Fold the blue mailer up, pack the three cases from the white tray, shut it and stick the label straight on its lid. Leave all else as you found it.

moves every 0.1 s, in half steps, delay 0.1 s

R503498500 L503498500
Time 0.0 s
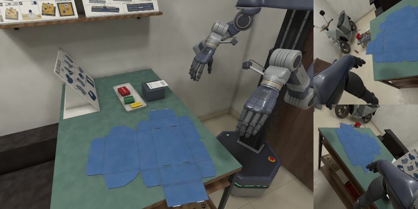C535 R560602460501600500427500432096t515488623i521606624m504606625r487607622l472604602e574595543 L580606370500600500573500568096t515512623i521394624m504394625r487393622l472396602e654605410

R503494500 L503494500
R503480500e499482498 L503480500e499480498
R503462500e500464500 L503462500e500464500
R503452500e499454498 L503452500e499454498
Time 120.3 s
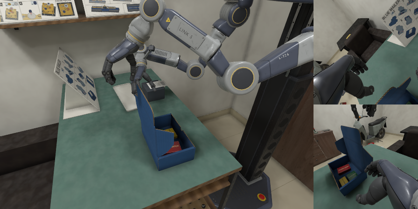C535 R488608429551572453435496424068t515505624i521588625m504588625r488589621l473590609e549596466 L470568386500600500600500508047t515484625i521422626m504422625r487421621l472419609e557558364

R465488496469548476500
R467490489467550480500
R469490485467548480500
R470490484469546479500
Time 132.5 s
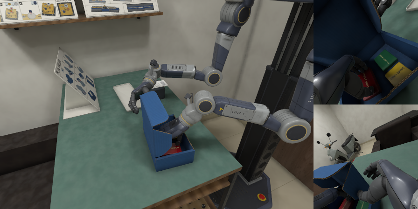C535 R484612404528543414405500469047t515516624i521578625m504578625r487579621l472580610e570604461 L511637375500600500600500509050t515485624i521420625m504421625r487421621l472419609e611604362

R486492533501500502500 L527434501500498497500m500500501e498498491
R490488535504500507500t500499501 L542412488505498506500i500502500m501501500
R495484528509498516500 L561422469509498511500t499500500i500503500m501501499
R498482520514496525500 L568442444510500518500i500503500
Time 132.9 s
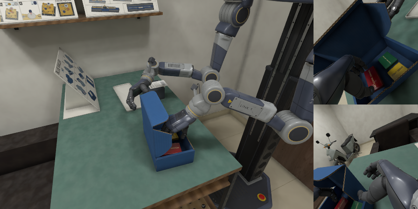C535 R481611410526546415405498469048t515515624i521578625m504578625r487579621l472580610e568604461 L517625373498600502599501510050t516485625i521419625m504421626r487421621l472419609e613605362

R499482514517496533500 L563458423511502525500i500502500
R496482511520496536500 L544472401509508529500
R496482511520494536500 L525478391505512533500
R498480510518496537500 L503476402503514537500
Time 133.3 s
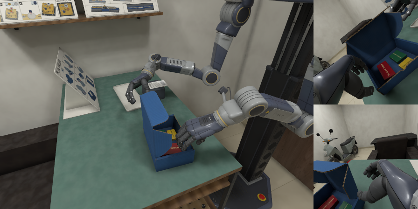C535 R479607414516562423409479464048t515515625i521578625m504578625r487579621l472580610e568604462 L528616355479597510598520507049t515485624i521421625m504421625r487421621l472419609e628607371

R499480508518498540500 L480470425501514541500
R504480505517498541500 L451458455499514545500
R504480502515500542500 L426448482498514547500
R506482498514504541500 L412446496498514549500
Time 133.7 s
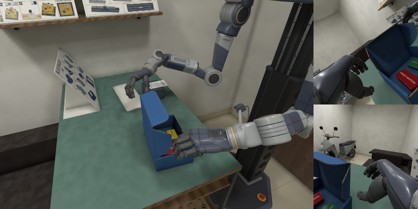C535 R478604416496574433419458459048t515515625i521578625m504578625r487579621l472580610e572605463 L519608341451586514586550497049t515485624i521421625m504421625r487421621l472419609e627607370

R506482492511506541500 L410448506498512549500
R507482486509508548500 L426462521497508545500
R510480481507510552500 L446478536494502539500
R512482474506512553500 L471492540495498528500
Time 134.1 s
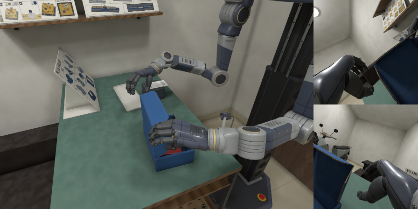C535 R478600414467573440435436458048t515515625i521578625m504578625r487579621l472580610e580606465 L500598343426565517564576490049t515485624i521421625m504421625r487421621l472419609e620606363

R514486467502512548500 L490500535497496518500
R517496459497510539500 L498502520
R515504459494508526500
R508506475
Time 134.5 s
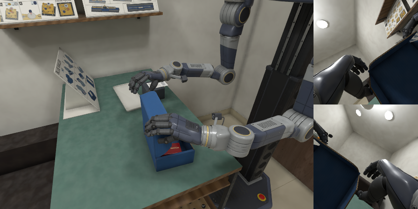C535 R480597406440558445456419462048t515515625i521578625m504578625r487579621l472580610e591607470 L497597348418556514555583489049t515485624i521421625m504421625r487421621l472419609e622606365

R503502492500502503500
L501498502
hold
hold
R501498502
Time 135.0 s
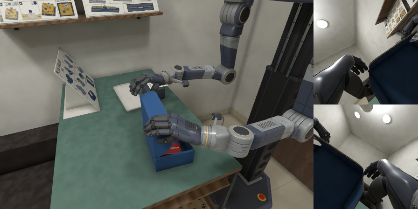C535 R481598404438556445458417464048t515515625i521578625m504578625r487579621l472580610e592607471 L497597348418556514555583489049t515485624i521421625m504421625r487421621l472419609e622606365

R503498503 L501498502
R504496505
hold
hold
R503500500 L503500503
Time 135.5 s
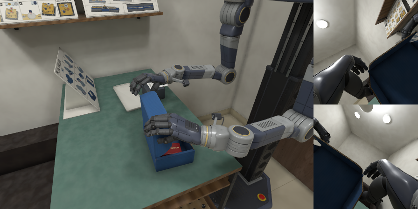C535 R481597404438556445458417463048t515515625i521578625m504578625r487579621l472580610e592607472 L497597348418556514555583489049t515485624i521421625m504421625r487421621l472419609e622606365

R510506497 L502506509500502500500
R519512494500502500500 L506512516
R530512498 L521512519500502500500
R541510502 L535508520
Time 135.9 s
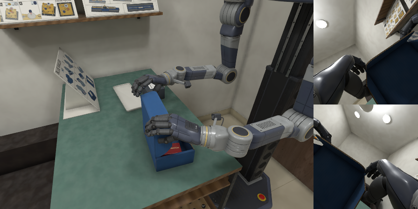C535 R483599404437556446457417464048t515515625i521578625m504578625r487579621l472580610e594607473 L498599350419556515555583489049t514485624i521421625m504421625r487421621l472419609e622606366

R545510503 L541512520t501500500
R545514503t501500500 L541516520t502500500
R542520506t502500500 L538520517
R538524507 L536522514t503500500
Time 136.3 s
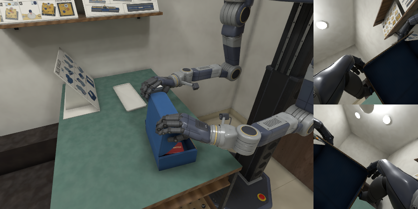C535 R493602405437556446457417464048t513515625i521578625m504578625r487579621l472580610e601605478 L507602354419556515555583489048t513484624i521421625m504421625r487421621l472419609e629607373

R536526508502500499500t503500500 L534526513500500497500
R535528507503498495500e522490523 L532528510499502493500
R527526503502488487500e502494527 L525526508502512487500t503501500
R517524504502478480500 L518524506508522482500i500501500
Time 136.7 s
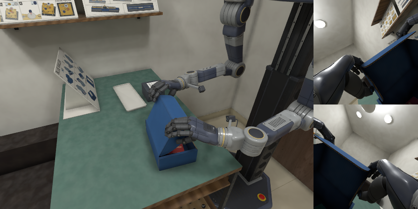C535 R499607406438558447456418463048t514516624i521579625m504578625r487579621l472580610e608603483 L513607356420558515557581488048t515484624i521421625m504421625r487421621l472419609e635606379

R511526504502470475500 L510524502512530477500
R508528503502466469500 L508526501513536473500
R506526500503464466500t502499499 L507524502516538470500t501500500
R503522500501462467500i501498500 L504520502516538470500
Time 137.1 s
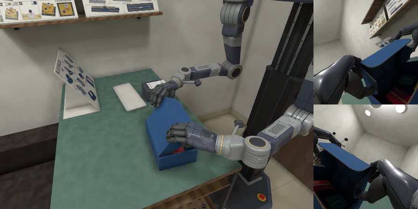C535 R503614406467569436450429450048t516516624i521579625m504578625r487579621l472580610e604604482 L517614358440569540568571479049t516485624i521421625m504421625r487421621l472419609e629607373

R504520502503464466500 L503518500514534470500t499500500i501502500
R507518505508468467500t501500500 L504516499508530467500
R511514507521478469500t500501500 L510514499498522464500i500503500
R515512508533486474500t499501501i500497500 L516512500486512462500
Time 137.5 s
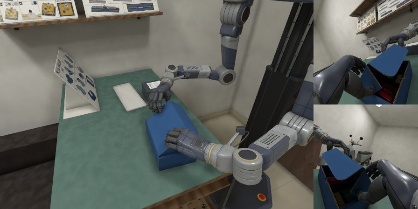C535 R505619407501576435449444434049t517514624i522580626m504578625r487579621l472580610e591607469 L518618358470576557577555467049t516485624i522421625m504421625r487421621l472419609e617605360

R518514508540496482500 L518512503473504465500
R518514503543504492500i499497499 L516512507467496473500
R517514501540506497500t499500500i499497499 L513512510467494480500
R514514501534506500500i499499500 L511512509473496484500i500499500
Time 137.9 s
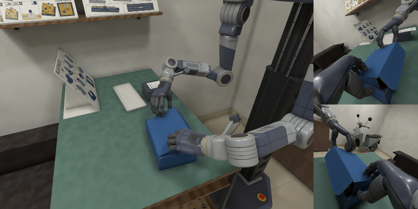C535 R509622408512591460445472421049t516515625i521577625m504581626r487579621l472580610e586606466 L522622359490591541587528459048t516485624i521423625m504421625r487421621l472419609e615604356

R508512501521504500500i500502501m500495500 L507510508482496489500m500501500
L503504503492498497500
R501502502503500500500m500494499 Li500499500
hold
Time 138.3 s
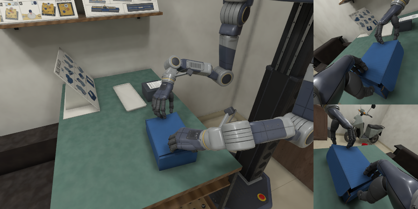C535 R510624409511595471443482420049t515515624i521578626m504581626r487579621l472580610e586607466 L524624359496595530589517458049t515485624i521422625m504421625r487421621l472419609e615604357

Rm499494499
R503500503 L501496502
R497478508 L500476494e493496482
R486448515500498500500 L496446483
R467436526501494502500 L486434462497502500500
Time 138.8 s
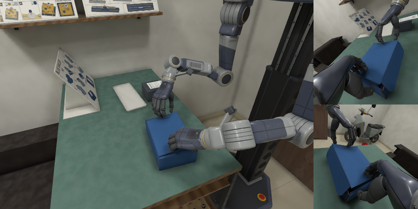C535 R509622409511595472443483420047t515515624i521578626m504576625r487579621l472580610e585607465 L524622359496595530589518458049t516485624i521422625m504421625r487421621l472419609e615604356

R450440537505490503500m501500500 L476440444493508498500
R463446537507496508500m500502500 L459454449492510497500
R492450528505506515500m500503501 L443468467492508494500
R534456513498520523500 L429482497492502491500
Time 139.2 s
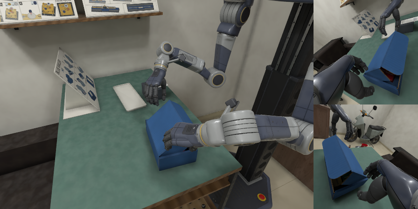C535 R501609416509596475447483417047t515515624i521578626m504575625r487579621l472580610e573604457 L518610348498596527587515453049t515485624i521422625m504422625r487421621l472419609e604598345

R574460497493532529500m500502500 L417494526494498490500
R590464486493534532500 L411504544497496490500
R584466472490532532500 L411510550497494490500
R567468456488526529500 L413520556495494488500
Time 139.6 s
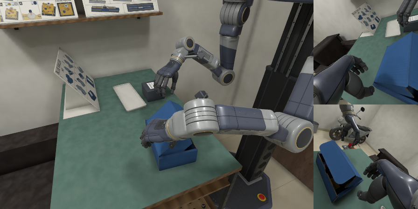C535 R513601416484595474435470430048t515515624i521578626m504578625r487579621l472580610e593607472 L500608351507597523588505452049t515485624i521422625m504422625r487421621l472419609e588587340

R545474430485518523500 L427536568497492487500
R524480408486510520500 L444552579498490489500
R510486394486504517500 L460560582497490490500
R504488397489500515500 L472560574498492491500
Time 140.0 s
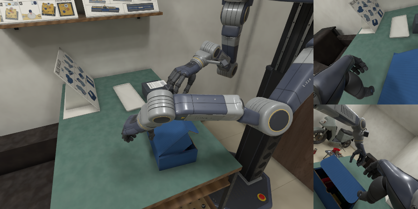C535 R522595401463588469433452444048t515515624i521578626m504578625r487579621l472580610e599605484 L484615366516596522590495457049t515485624i521422625m504422625r487421621l472419609e574578346

R500490423491500511500 L487562553499494496500
R501494455 L502560533499496498500
R503498482497500503500 L510556518
L512544511
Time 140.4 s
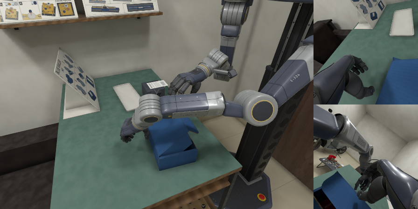C535 R522593384457582463437443447048t515515624i521578626m504578625r487579621l472580610e592607476 L480629377520596521592489461049t515485624i521422625m504422625r487421621l472419609e570577354

R501500502 L507522505
hold
L503500500
hold
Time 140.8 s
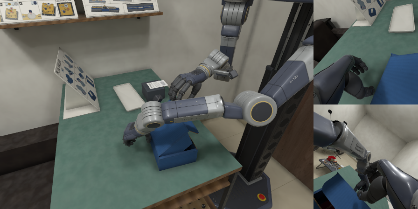C535 R522593383456582463437442448048t515515624i521578626m504578625r487579621l472580610e592607476 L481635379520596521592490461049t516485624i521422625m504422625r487421621l472419609e571579355

R504506502
R508528503 L505498503
R511550504 L508498503
R513556502 L510498502
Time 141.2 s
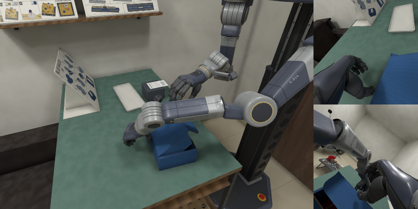C535 R522595384456582463437443448048t515515624i521578626m504578625r487579621l472580610e593606478 L481635379520596521592490461049t516485624i521422625m504422625r487421621l472419609e572580355

R510554502 L507498502
R501548502
R493542498502500499500
R482530494505500496500
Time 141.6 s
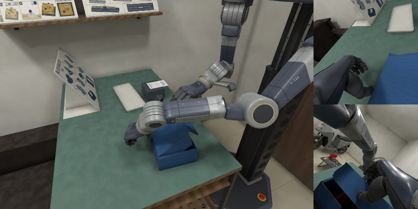C535 R524607384456582463437442448048t515515624i521578626m504578625r487579621l472580610e596605484 L482635379520596521592490461048t515484624i521422625m504422625r487421621l472419609e573580355

R475522492509500492500
R478526493512500487500
R488530495511502485500t499501500
R500530500506500492500
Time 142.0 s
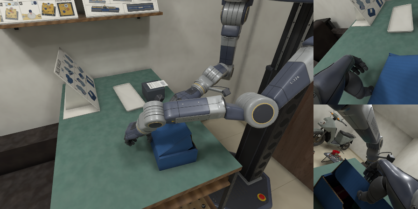C535 R519614383462587468434450444049t516514624i521578626m504578625r487579621l472580610e594606479 L482635379520596521592490461048t515484624i521422625m504422625r487421621l472419609e573580355

R510530502503500497500
R512528505505500496500t498502500
R509522511508500491500t498503500
R499512517516500481500i500498499
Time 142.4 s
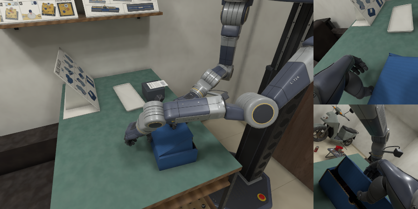C535 R520620383466590472431456443051t516513624i521580626m504578625r487579621l472580610e593606479 L483635379520596521592490461048t515484624i521422625m504422625r487421621l472419609e573580355

R492502518523500475500t499504500r500496500l500497500
R493500514525500471500t500508499i499495499m500497500r500495500l500495500 Lt501502501
R496502511525500471500 L503498500
R501506507526500469500m500497500
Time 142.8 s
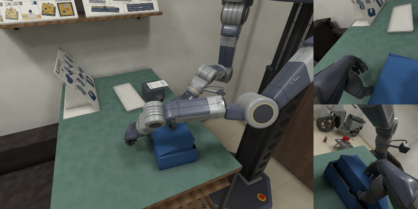C535 R520622386479596483426473438051t516514625i521581625m504580625r487577621l472579610e589607471 L483635379520596521592490461047t515484624i521422625m504422625r487421621l472419609e573580355

R505512503526500472500t499509499i500494500e468494438
R508518503523500475500t499510499
R508520503519500479500t498512499i500493500m500496500 Lt500502499
R506516500513500484500t499496500i500499500m500501500r500504500l500505500
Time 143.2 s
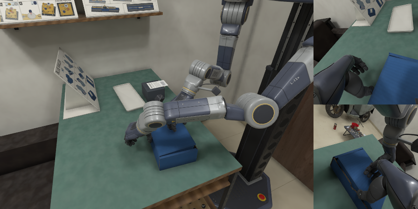C535 R522624387502600502423503436043t516520624i521578625m504577625r487574621l472575610e583606460 L483635379520596521592490461048t515485625i521422625m504422625r487421621l472419609e573581355

R506514500509500489500t499492501i500502500r500505500
Ri500503500
Ri501504500
Ri501504501m500502501
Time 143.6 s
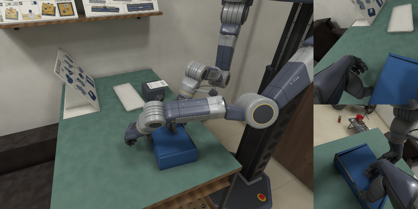C535 R522626388510599508424513437045t515517624i521576625m504577625r487578621l472580610e580605456 L483635379520596521592490461048t515485624i521422625m504422625r487421621l472419609e573581355

hold
R504496505t500506500i500497501m500495501r500494500l500496499 L500486500t501495500i500506500m500506500r500506500l500506500
R509464513i500491501m500490501r500489500l500490499 L496446498500502500500t501498500i500502500m500502500
R510438533500502503500i500489500m500494500 L502414490500504503500t501485498i500507499m500503499r500506500e495486475
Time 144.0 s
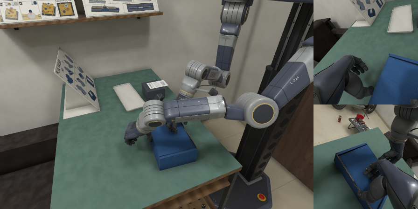C535 R523625389510599509424514437043t515518625i521577626m504576626r487576621l472578609e580605456 L482632379520596521591489461044t515483624i521424625m504424625r487423621l472422609e573580355

R509452569495506510500t500505500i500494500m500494500r500495500 L530418474495512510500t502470493i499514497m500507498r500505500l500504500
R506482603492510512500t500505499i500497499m500497499r500498500 L563436457492522515500t500498500i500505500m500505500r500504500l500505500
R505496617492510512500t500505500i500499500 L581448447490528519500t499503502i500502501r500505500l500505500
R503498621493510514500t500504499i500497499m500498499 L589460437488528520500i501498502m500503501
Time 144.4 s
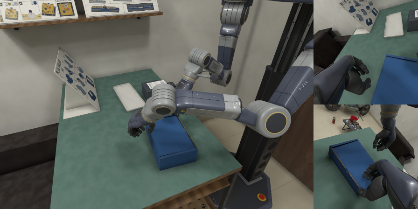C535 R524617405503600504420505440028t515524624i521567625m504568626r487568621l472570609e585607464 L490616372513598515587496451020t516467622i521434624m504430625r487430621l472428609e578583348

R502500619493510514500t500499500i500500501m500499500 L589480429489528518500t501490498i500505499m500502499
R501500618493510514500t500501500i500501500m500500501 L588500425489526515500t500501500i500501500m500501500
R502500619492510515500i500501500m500501500 L587514423490524513500t500502500m500501500
R504500618492510515500t500501500e598452571 L576516432493520511500
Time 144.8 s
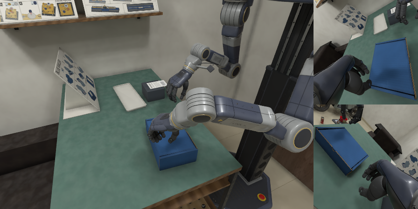C535 R524617431493600499416493447026t515526624i521567626m504567626r487568621l472570609e602604484 L509613356501600505576502435021t516469623i521435625m504432625r487432621l472430609e594592342

R504500618493510514500e593444557 L543510461497510505500
R504500618493510514500e587440544 L514504488
R502502619490510513500
R504502618490510513500
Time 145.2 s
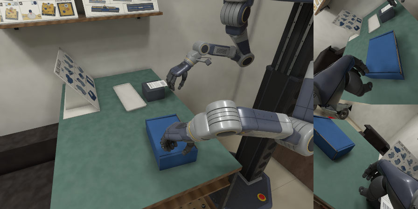C535 R524617457482598493413481454026t515527624i521567625m504568625r487568621l472570609e624592497 L517615348497600503571504430026t515474624i521433625m504432625r487432621l472430609e602595342

R504500618492510515500
R504500615493510514500 L503500500
R503502611492510512500e532462510
R502506598490510516500e523492475
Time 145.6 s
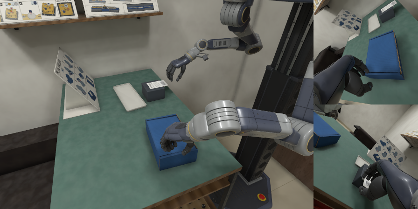C535 R524617483471595490413470462026t515526624i521567625m504568625r487568621l472570609e636577506 L517615349498600502571503430026t515474624i521433625m504432625r487432621l472430609e602595342

R503514571488506523500e516514454
R505526546486504533500e508536430
R504540523483502541500
R501544507482500547500
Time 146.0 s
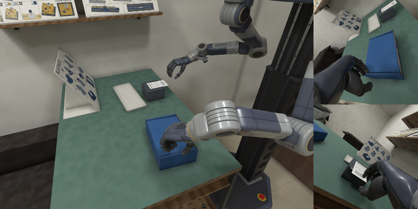C535 R524621498452586482419449471026t515526624i521567625m504568625r487568621l472570609e640579496 L517615349498600502571503430026t515474624i521433625m504432625r487432621l472430609e602596342

R500536500485500541500
R500526500491500529500
R500514500496498514500
hold
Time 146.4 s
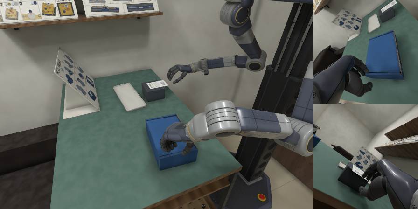C535 R522628498431568475436427477026t515526624i521567625m504568625r487568621l472570609e634591479 L516615348498600502571503430026t515474624i521433625m504432625r487432621l472430609e602596342

hold
hold
R481498487
R461498476502500499500e485508507
